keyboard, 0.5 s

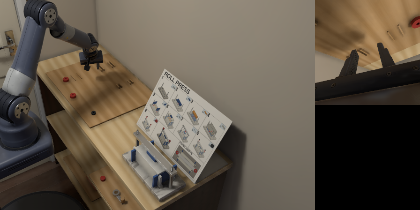R -293 1006 1513, -6 89 45, -98 4 -21, 44. Base. Camera 1122, 3 63 77, 100 -4 0

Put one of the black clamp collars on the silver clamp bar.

> a53 f26 w97 i6 e4 j3
